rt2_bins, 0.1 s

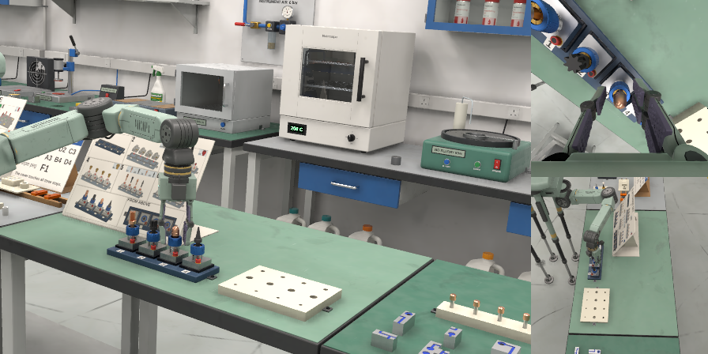R 467 -449 77, 0 0 -100, 71 -70 0, 42. Base. Camera -747 -1431 584, 83 51 -22, 53 -84 7

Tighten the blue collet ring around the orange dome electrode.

0 128 128 128 128 128 128 209 128 128 128
